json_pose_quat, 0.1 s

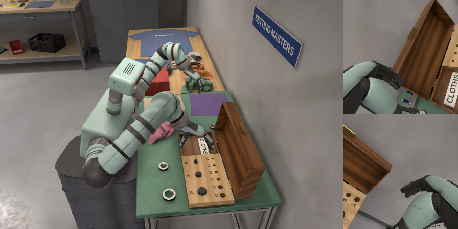R 496 -273 1198, 0 0 -100, 100 0 0, 81, tips 13 -10 103, 18 89 104, 3 90 105. L 447 175 1148, 3 -1 -100, -97 23 -3, 45, tips 13 -12 105, 18 -68 106, 4 -71 105. Base. Camera 539 -955 1847, -14 79 -60, 99 16 -2
{"right": {"position": [0.496, -0.273, 1.198], "rotation": [0.001, -0.707, -0.707, 0.000], "gripper": 0.081, "thumb": [0.013, -0.010, 0.103], "index": [0.018, 0.089, 0.104], "middle": [0.003, 0.090, 0.105]}, "left": {"position": [0.447, 0.175, 1.148], "rotation": [0.007, -0.618, 0.786, -0.015], "gripper": 0.045, "thumb": [0.013, -0.012, 0.105], "index": [0.018, -0.068, 0.106], "middle": [0.004, -0.071, 0.105]}, "base": [0.000, 0.000, 0.000]}

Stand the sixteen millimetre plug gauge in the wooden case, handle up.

{"left": {"position": [0.456, 0.212, 1.137], "rotation": [0.010, -0.587, 0.809, -0.018], "gripper": 0.027, "thumb": [0.014, -0.030, 0.101], "index": [0.018, -0.056, 0.104], "middle": [0.004, -0.063, 0.103]}}
